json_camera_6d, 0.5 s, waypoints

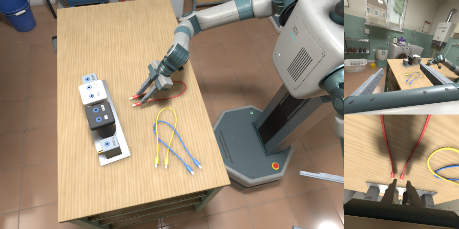R -134 -78 1094, -61 58 54, 40 81 -43, 34. L 331 223 638, -95 -15 28, 20 -97 17, 128. Base. Camera 1802, 4 -48 -88
{"right": {"position": [-0.134, -0.078, 1.094], "rotation": [0.690, 0.041, 0.723, 0.398, 0.813, -0.425], "gripper": 0.034}, "left": {"position": [0.331, 0.223, 0.638], "rotation": [-0.244, -0.216, -0.945, 0.199, -0.965, 0.169], "gripper": 0.128}, "base": [0.000, 0.000, 0.000]}

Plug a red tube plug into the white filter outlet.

{"right": {"position": [-0.148, -0.056, 1.123], "rotation": [0.691, 0.058, 0.720, 0.382, 0.817, -0.433], "gripper": 0.034}, "left": {"position": [0.331, 0.223, 0.638], "rotation": [-0.243, -0.217, -0.945, 0.200, -0.965, 0.170], "gripper": 0.128}, "base": [0.000, 0.000, 0.000]}
